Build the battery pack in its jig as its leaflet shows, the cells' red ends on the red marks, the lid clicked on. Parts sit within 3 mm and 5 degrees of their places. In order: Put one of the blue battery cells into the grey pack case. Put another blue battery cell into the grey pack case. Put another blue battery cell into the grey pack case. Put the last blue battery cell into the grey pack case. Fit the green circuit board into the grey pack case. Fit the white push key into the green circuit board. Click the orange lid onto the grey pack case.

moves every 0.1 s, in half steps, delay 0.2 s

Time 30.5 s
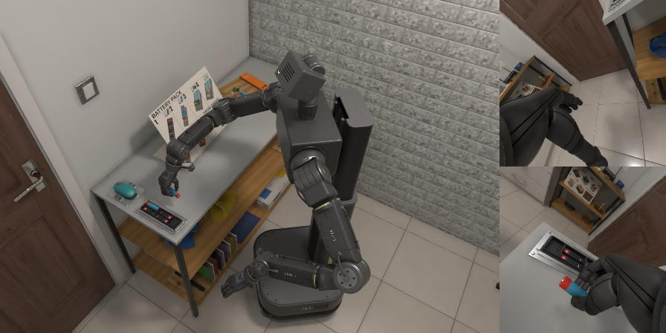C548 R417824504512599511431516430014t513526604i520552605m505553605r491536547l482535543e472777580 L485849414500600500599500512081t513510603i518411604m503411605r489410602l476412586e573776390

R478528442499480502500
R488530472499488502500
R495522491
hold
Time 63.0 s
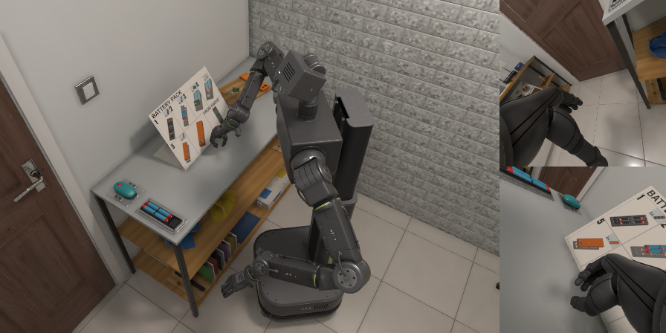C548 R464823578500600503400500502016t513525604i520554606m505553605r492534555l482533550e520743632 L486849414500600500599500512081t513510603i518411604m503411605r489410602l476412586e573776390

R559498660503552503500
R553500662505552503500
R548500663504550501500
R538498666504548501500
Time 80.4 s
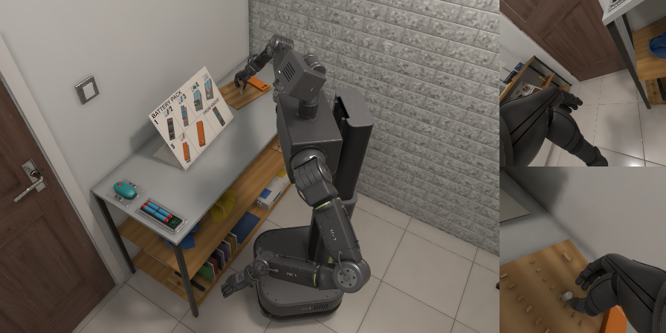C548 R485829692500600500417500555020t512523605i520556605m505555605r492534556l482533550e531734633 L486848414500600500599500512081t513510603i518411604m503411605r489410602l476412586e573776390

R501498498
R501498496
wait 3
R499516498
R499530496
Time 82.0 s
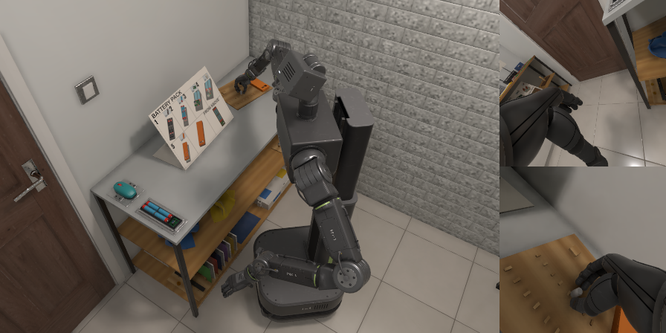C548 R485835691500600500417500555019t512523605i520555605m505555605r492534556l482533550e528739633 L486848414500600500599500512081t513510603i518411604m503411605r489410602l476412586e573776390

Rt500506500i500495500m500494500
Rt500505500i500495500m500495500
R501498498501500502500t500501500i500494500
Rt500505498i500498499m500498498r500500499
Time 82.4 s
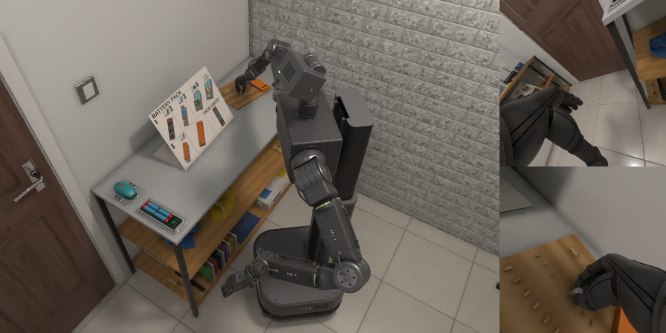C548 R485835691500600500417500555007t513530605i520550606m505549606r492534556l482533550e528739633 L486848414500600500599500512081t513510603i518411604m503411605r489410602l476412586e573776390

Rt501510496i499497498m500497497r500500497l500500498
R500500500t501511496m500497498l501500498
Rt501510497i499496498m500496498
Ri499494499m500495499r500500498l501500498
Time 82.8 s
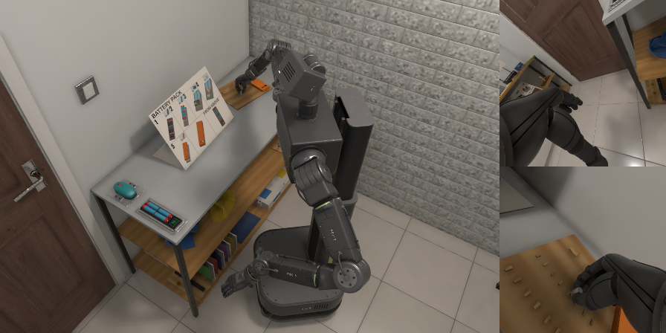C548 R485835691499600500417499555005t513531604i520549606m505548605r492534554l482533549e529739633 L486848414500600500599500512081t513510603i518411604m503411605r489410602l476412586e573776390

R501494498i499494498r500500498
R503474497
R508452492499500498500r500500498l500500498
R525436462
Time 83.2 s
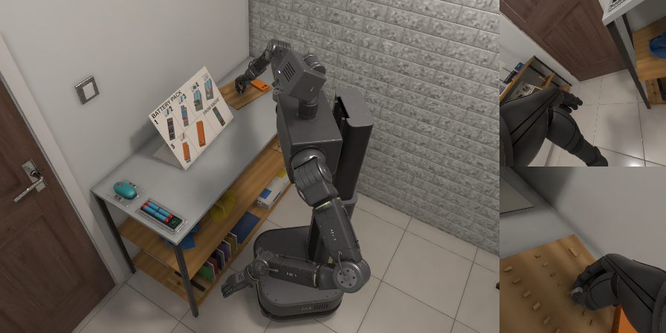C548 R485835691499600500417499555004t513531605i520548606m505548606r492534552l483533547e528739633 L486848414500600500599500512081t513510603i518411604m503411605r489410602l476412586e573776390

R542434425
R545450380r499501498l500501499
R534472348
R513492331
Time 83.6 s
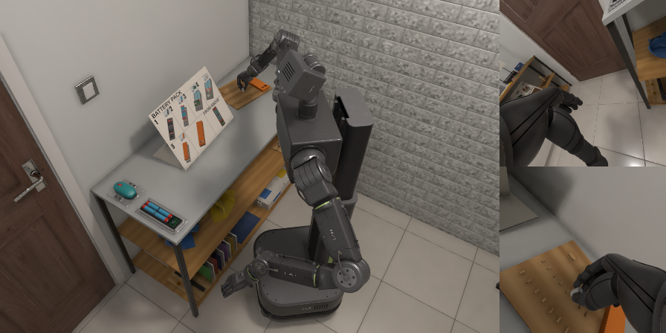C548 R489825684500600501417500555004t513531605i520548605m505547606r492534550l482533545e536729632 L486848414500600500599500512081t513510603i518411604m503411605r489410602l476412586e573776390

R492500324e594512479
R476502324e558524486
R464502325
R454500328
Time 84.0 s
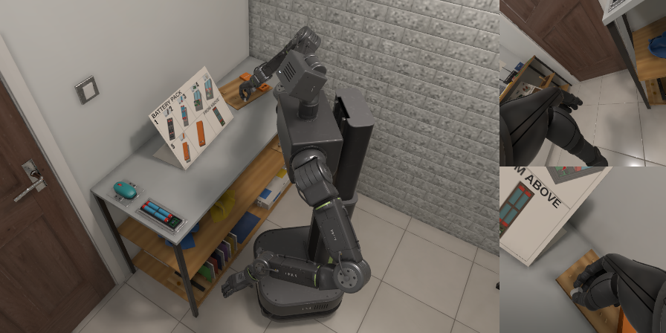C548 R491823656500600501417499556004t513531605i520548605m505547606r491535549l482534544e557725628 L486848414500600500599500512081t513510603i518411604m503411605r489410602l476412586e573776390

R448500330
R444500331
R441500334
R438500337
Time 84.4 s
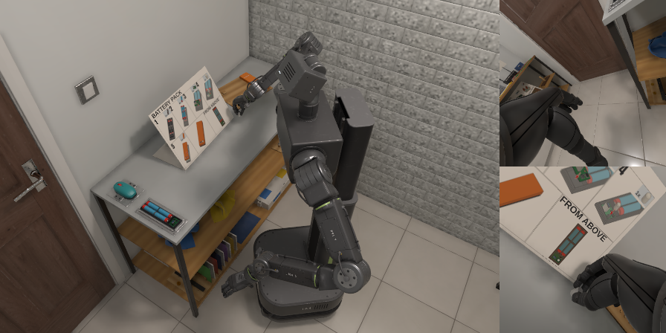C548 R483823627500600500417500555004t513531605i520548605m505547606r491535549l482534544e560731628 L486848414500600500599500512081t513510603i518411604m503411605r489410602l476412586e573776389

R436500337
R434498338
R435498343
R448500367e319530465
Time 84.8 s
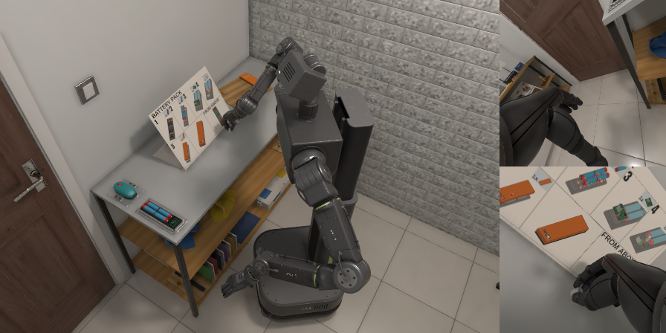C548 R472823599500600500417500555004t513531605i520548605m505547606r491535549l482534544e541739633 L486848414500600500599500512081t513510603i518411604m503411605r489410602l476412586e573776389

R460500395e338502452
R469498421e350464441
R471496437e359442430 Le500498500
R470496435e363436412
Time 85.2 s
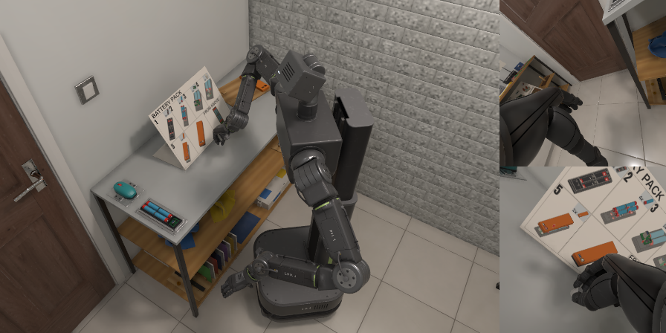C548 R463824577500600500417500555004t513531605i520548605m505547606r491535549l482534544e509745628 L485849414500600500599500512081t513510603i518411604m503411605r489410602l476412586e573776389

R458498406e352444378
R444498374e349454344
R435498350e365472329
R434496338e396488333
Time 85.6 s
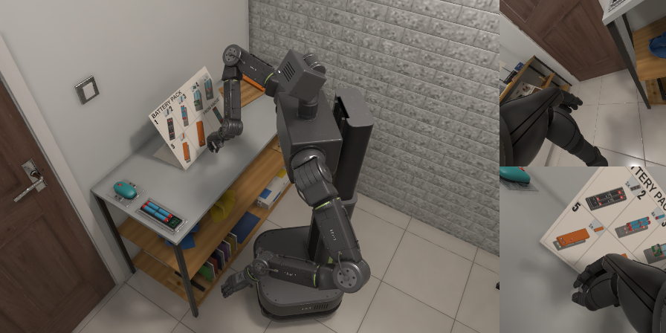C548 R456824564500600500417500555004t513531605i520548605m505547606r491535549l482534544e484735614 L486849414500600500599500512081t513510603i518411604m503411605r489410602l476412586e573776390

R435498335e420494333
R438498337e441492332
R436498339e459484325
R436496339e476494339
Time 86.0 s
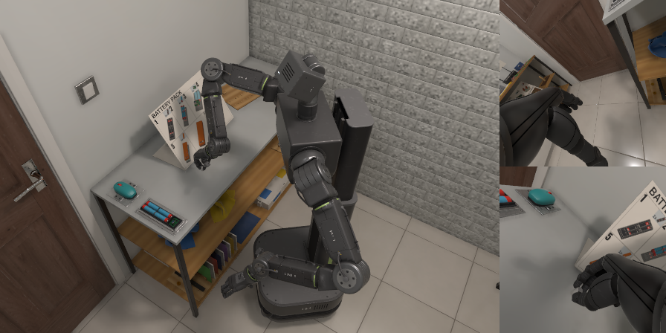C548 R444824538500600501417500556004t513531605i520548605m505547606r491535549l482534544e464732586 L485849414500600500599500512081t513510603i518411604m503411605r489410602l476412586e573776389

R438496338e489512352
R441496340e500530368
R447500347
R452504360e514568397 Le498502501
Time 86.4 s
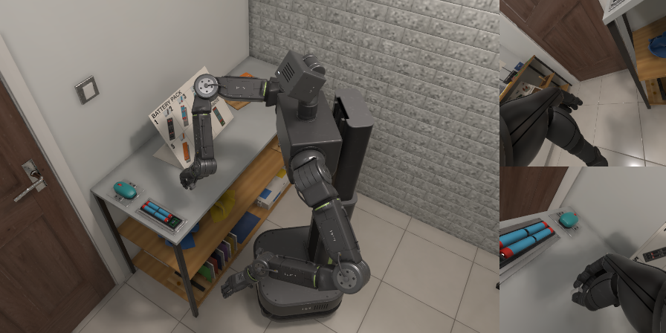C548 R433823510500600501417500556004t513531605i520548605m505547606r491535549l482534544e458731557 L486849414500600500599500512081t513510603i518411604m503411605r489410602l476412586e573776389

R461514384e518584419
R471522413e519586441
R482530449e518568458
R492530477e512550476
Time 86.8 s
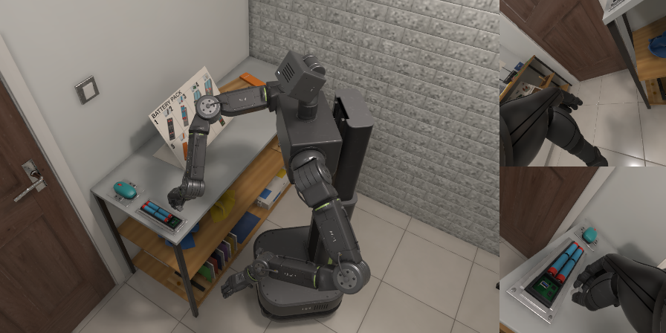C548 R424825486501600501417500555004t513531605i520548605m505547606r491535549l482534544e460741538 L486849414500600500599500512081t513510603i518411604m503411605r489410602l476412586e573776390

R497522495e507532494
Rt502509498m500495497r500501499l500501499e502518501
hold
hold
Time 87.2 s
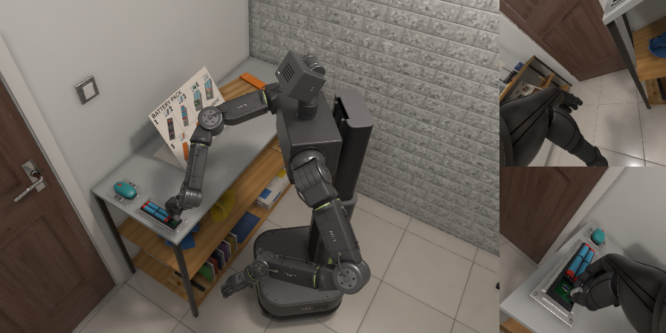C548 R423829481500600500417500555004t513531605i520548605m505547606r491535549l482534544e462750533 L486849414500600500599500512081t513510603i518411604m503411605r489410602l476412586e573776390

hold
hold
R501498504
R502498506
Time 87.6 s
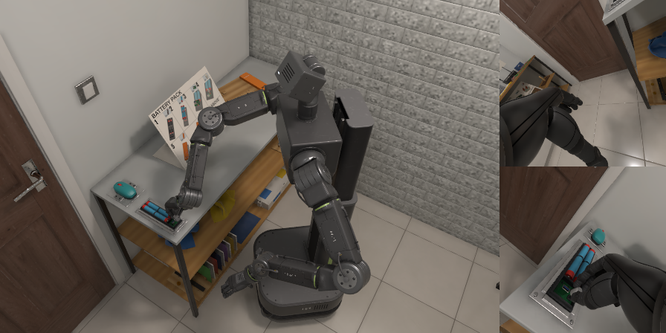C548 R422830481500600500417500555004t514531605i520548605m505547605r491536548l482535543e462751533 L486849414500600500599500512081t513510603i518411604m503411605r489410602l476412586e573776389

R502500506
R502500506
hold
hold
Rt500510497
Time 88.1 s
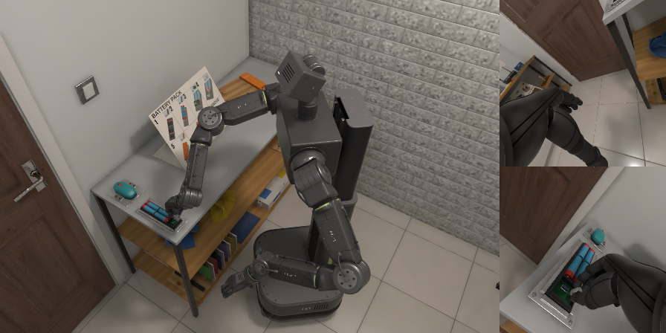C548 R422830482500600500417500555004t514531605i520548605m505547605r491536548l482535543e462751534 L486849414500600500599500512081t513510603i518411604m503411605r489410602l476412586e573776389

R502500501499500498500
R505504503501500496500
R505508503500500492500
R505512503
R503512503
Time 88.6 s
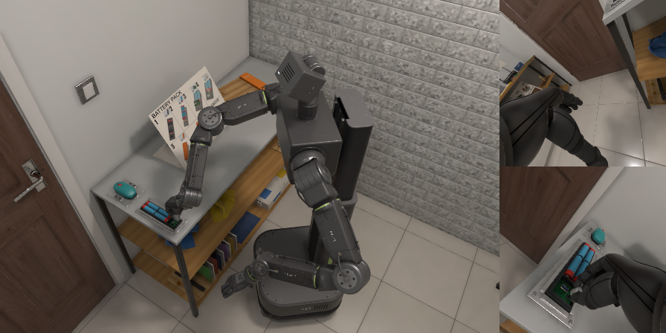C548 R423830482501600500417501555004t514531605i520548605m505547605r491536548l482535543e462751534 L486849414500600500599500512081t513510603i518411604m503411605r489410602l476412586e573776389

R503514503
R503512503e503520497
R502508501t500510497i499496499m500496499
hold
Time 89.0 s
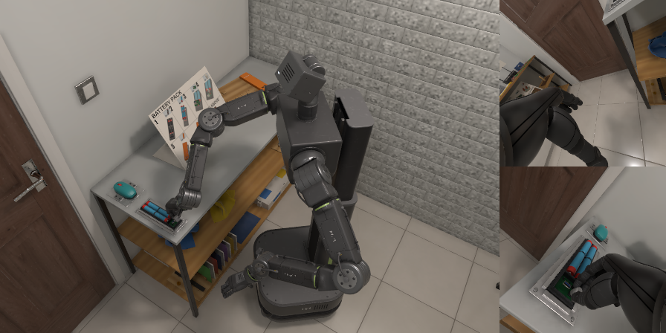C548 R423832482504600500417503555004t514531605i520548605m505547605r491536548l482535543e462753533 L486849414500600500599500512081t513510603i518411604m503411605r489410602l476412586e573776389

R501500502
hold
hold
Rt500505498i499497499m500498499
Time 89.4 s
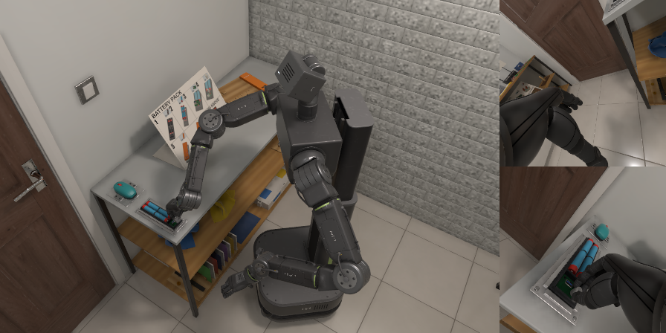C548 R423833482504600500417503555004t513531605i520549606m506548606r491536548l482535543e463755534 L486849414500600500599500512081t513510603i518411604m503411605r489410602l476412586e573776390

Rt500501500i500501500m500500501
Rt500499500m500501500
Rt500499500i500502500m500502500
Rt500498500i500502500m500503500
Rt500497500i500503500m500504500
